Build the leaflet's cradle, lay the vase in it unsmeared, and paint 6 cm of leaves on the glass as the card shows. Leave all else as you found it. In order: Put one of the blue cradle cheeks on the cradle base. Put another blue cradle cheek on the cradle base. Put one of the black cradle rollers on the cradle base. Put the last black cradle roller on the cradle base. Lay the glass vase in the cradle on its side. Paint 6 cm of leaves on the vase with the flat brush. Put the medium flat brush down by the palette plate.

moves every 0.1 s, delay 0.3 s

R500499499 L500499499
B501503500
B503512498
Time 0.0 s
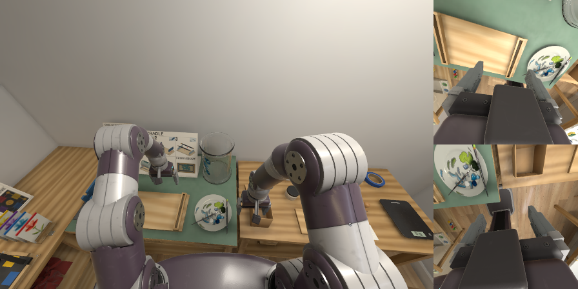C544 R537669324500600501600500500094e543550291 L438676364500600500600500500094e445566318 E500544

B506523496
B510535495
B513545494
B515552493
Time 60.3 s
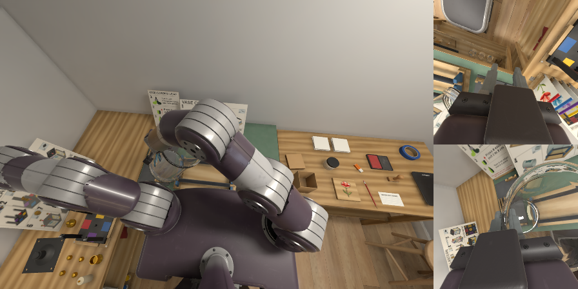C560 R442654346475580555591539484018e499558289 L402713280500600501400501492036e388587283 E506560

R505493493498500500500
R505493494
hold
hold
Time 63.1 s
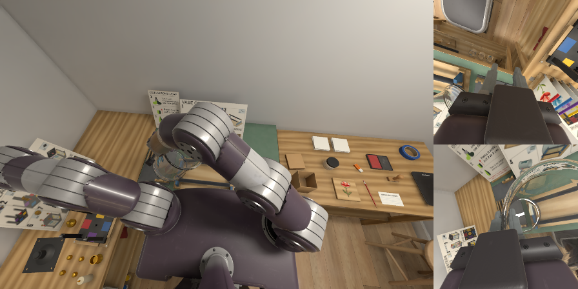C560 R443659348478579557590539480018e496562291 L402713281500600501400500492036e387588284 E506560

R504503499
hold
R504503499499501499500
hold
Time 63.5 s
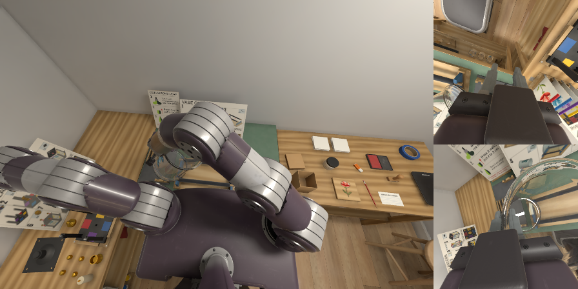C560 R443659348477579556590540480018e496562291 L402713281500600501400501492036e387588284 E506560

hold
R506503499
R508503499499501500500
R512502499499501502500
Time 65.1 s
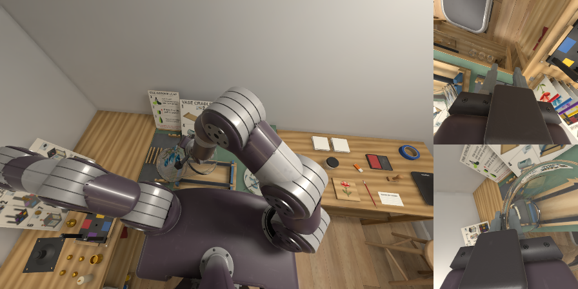C560 R468660345453566559572567482018e511557296 L402713281500600501400501492036e387588284 E506560

R539512495500501514500
R538515495501501515500
R537517495500501515500
R535520495500501514500
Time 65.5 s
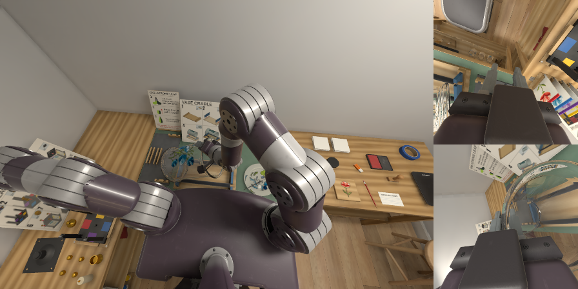C560 R482665343441555560558580483018e517563304 L402713280500600501400501492036e387588283 E506560

R532525496500501514500
R530526495500501514500
R527525495500501513500
R522523496500501511500
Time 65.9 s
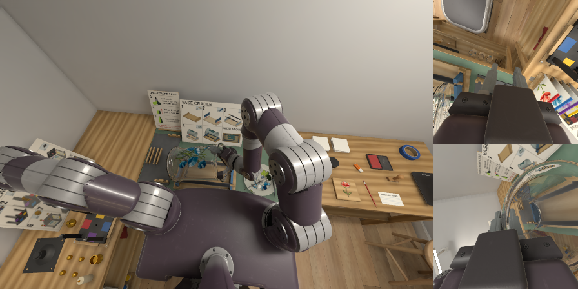C560 R498675342430536561535593485018e535588323 L401713280500600501400500492036e387588283 E506560

R518521496500501510500
R514518497499501508500
R510514497499501506500
R507510498499501503500
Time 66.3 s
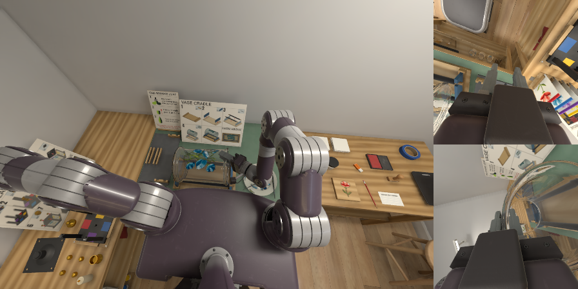C560 R508685341424521562517598488018e553609327 L401713280500600501400500492036e386588283 E506560

R504507498499501502500
R502504499
hold
hold
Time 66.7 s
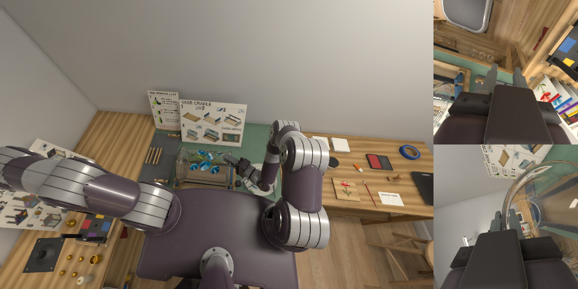C560 R512690340423514562508599488018e560618326 L401713280500600501400500492036e386588283 E506560

hold
R501500498500500500510
R502498496500500500512
R502498497500500500500
R501499498500500500510
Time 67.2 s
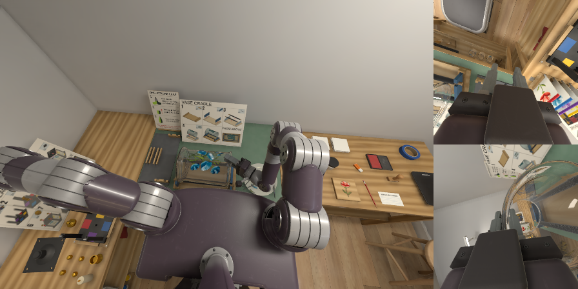C560 R512690340423514562508599488018e561618326 L401713281500600501400500492036e386588284 E506560

R501499499
R502499498
R508498494
R515497488
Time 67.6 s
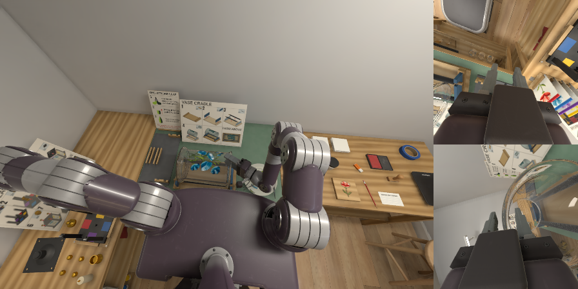C560 R513690339423513562508599488040e562618326 L401713281500600501400500492036e386588283 E506560

R524495481
R530495477501500498500
R529499482509498488500
R525504491517497477500
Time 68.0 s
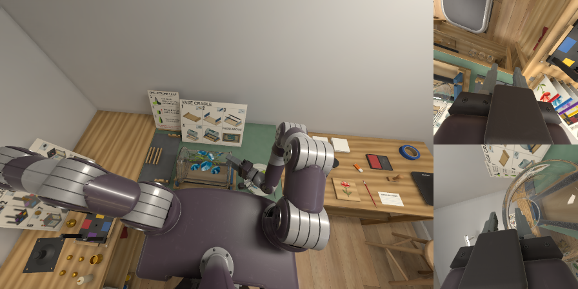C560 R517689336423514562508599488040e572618323 L401713280500600501400501492036e387588283 E506560

R521508496520495471500
R519509498520494469497
R519509498519492469500
R520509498518491470500
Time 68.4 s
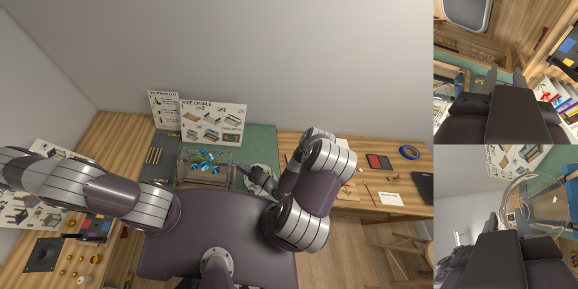C560 R528689330426520564530595505040e587614315 L401713281500600501400500492036e386588284 E506560

R521509498518490470500
R521510498518489470500
R520510498517488470500
R520510498516487470500
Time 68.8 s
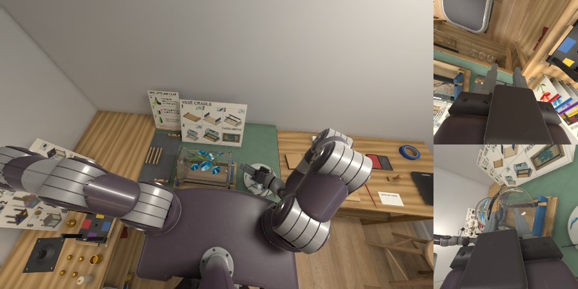C560 R537694329431535563566567535037e592609310 L401713281500600501400501492036e386588284 E506560

R520510498516486470500
R520511498515485471500
R521511498514484471500
R521511498513483470500
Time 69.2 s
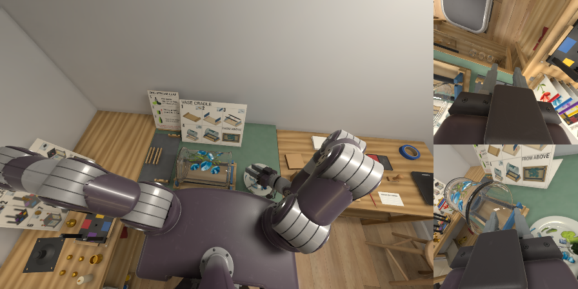C560 R545698329438548562577521560037e594604305 L401713281500600501400500492036e386588284 E506560

R521512497511482470500
R520513497510481471497
R521513497509479471497
R521514497507478472500
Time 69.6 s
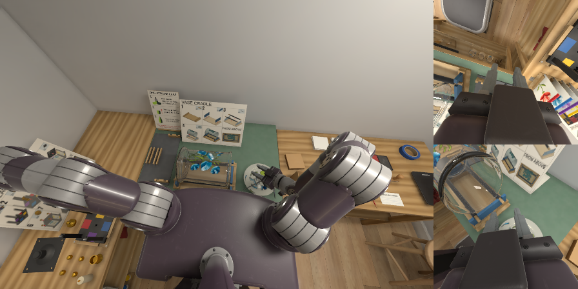C560 R554703328447560560559475577037e594600302 L401713281500600501400500492036e386588284 E506560

R521514497505477473500
R521515497504476473500
R521515496503475474500
R520515495501474475500
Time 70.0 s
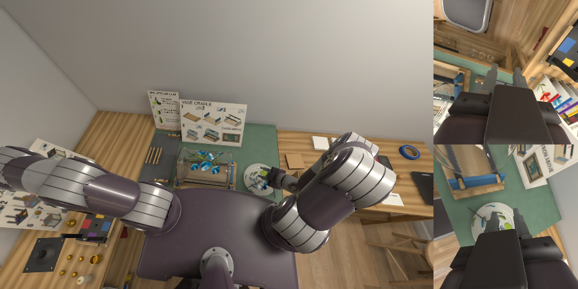C560 R562709327456572554522450584034e593599300 L401713281500600501400500492036e386588284 E506560

R521515496499472476500
R521516496498471477500
R521516495496470480500
R521516495494469482500
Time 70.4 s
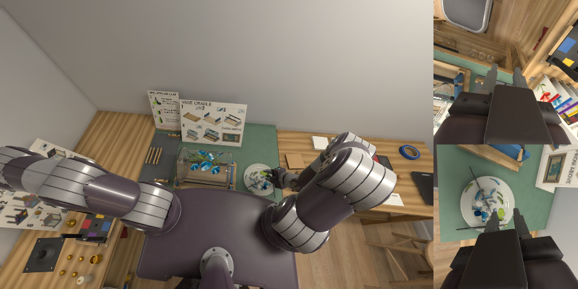C560 R571715325468584544470447579034e590598300 L401713281500600501400500492036e386588284 E506560

R521516495493468484500
R520516495491468486500
R519515495490469489500
R518514495491471492500
